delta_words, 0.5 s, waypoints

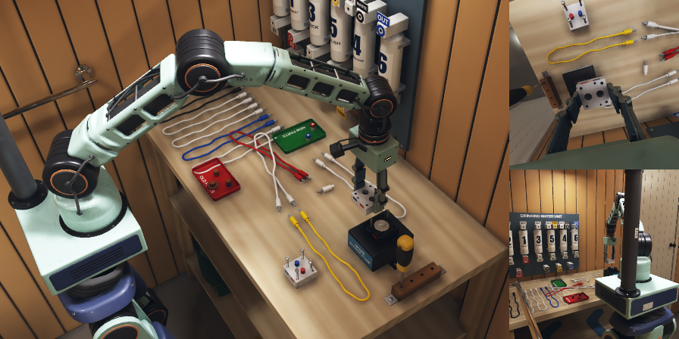R 170 1025 929, -1 100 0, -50 -1 86, 57. Base. Camera 2037, -6 70 71, 100 9 0

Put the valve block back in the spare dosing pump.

R right 29 up 5 near 29 tipaway 0 close 9 B500500500
